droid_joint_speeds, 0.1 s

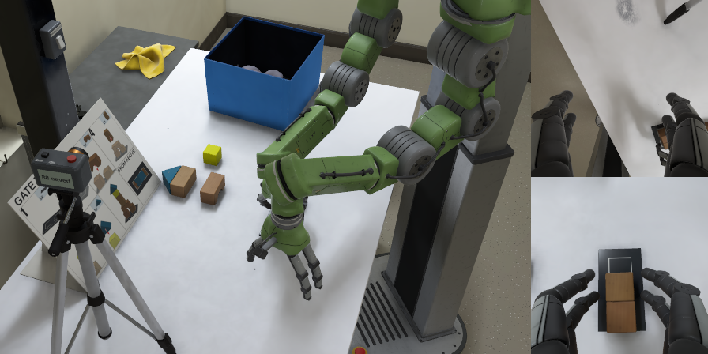R joints -35 -8 44 49 117 141 16, 348 -51 60, -25 -36 -90, -81 59 0, 65, tips 18 -42 147, 18 39 147, -18 40 147, -18 -39 147. L joints 16 -17 78 50 121 146 -133, 479 313 249, 0 0 -100, 54 -84 0, 126, tips 18 74 147, 18 -74 147, -18 -74 147, -18 74 147. Torso joints 784. Base. Camera 786 1124 1297, -23 -70 -67, -95 30 1

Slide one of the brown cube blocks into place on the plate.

[0.00, 0.11, -0.24, 0.01, 0.17, -0.23, 0.18, 0.56, 0.000, 0.017, 0.000, 0.000, -0.013, 0.000, 0.000, -0.014, 0.000, 0.000, 0.013, 0.000, 0.00, -0.01, 0.00, 0.00, 0.00, 0.00, 0.00, 0.00, 0.000, 0.000, 0.000, 0.000, 0.000, 0.000, 0.000, 0.000, 0.000, 0.000, 0.000, 0.000, 0.000, 0.000, 0.000, 0.00]
